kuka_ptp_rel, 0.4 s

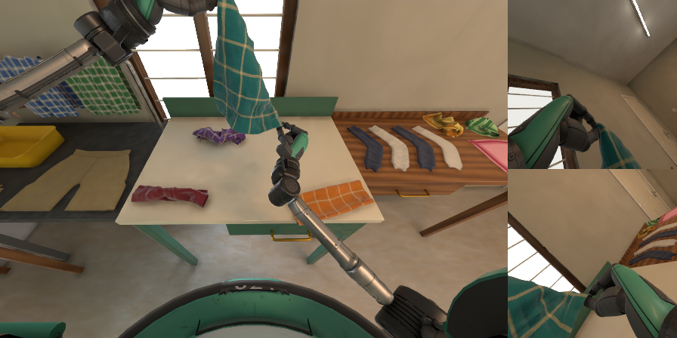R joints 8 17 -39 116 116 60 -29, 522 -84 1080, 92 39 -6, 39 -91 14, 0, tips 16 40 125, 18 53 126, 6 45 63, -10 43 56, -22 41 51. L joints 78 56 -65 97 17 31 77, 531 65 1362, 33 -92 -23, -8 21 -97, 0, tips 16 -40 123, 16 -55 124, 7 -45 63, -10 -43 56, -22 -42 51. Torso joints 341. Base. Head 0 48. Camera 96 0 1393, 64 0 -77, 0 -100 0

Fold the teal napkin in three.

R: PTP_REL {A1 3.93, A2 5.69, A3 3.96, A4 7.62, A5 21.62, A6 2.63, A7 -21.29}
L: PTP_REL {A1 -2.49, A2 4.06, A3 -0.67, A4 -0.86, A5 -0.57, A6 4.98, A7 0.43}
